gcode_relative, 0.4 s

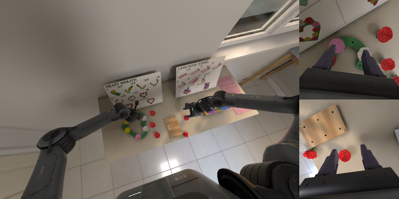R 317 -344 107, 7 29 -95, 97 -24 0, 57. L 419 18 77, 21 -18 -96, -64 -77 0, 66. Base. Camera 214 -16 893, 35 -10 -93, -28 -96 0

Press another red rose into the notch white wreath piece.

T2 G91 G1 X-6.9 Y-84.5 Z-0.9 A3.0 B3.0 C0.0 S65.9
